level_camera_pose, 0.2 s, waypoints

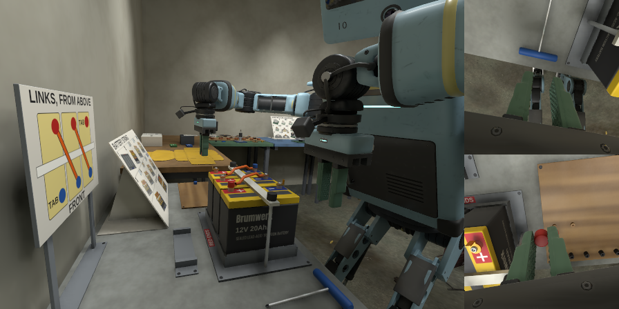R -95 143 771, 0 100 1, -41 -1 91, 16. L 187 144 380, 4 100 3, -29 -1 96, 22. Base. Camera 352, 1 19 98, 100 -5 0
R476536443500600501459499591016 L547536345504600503471499596022 B500500500

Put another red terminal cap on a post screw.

R481533431500600500459500591000
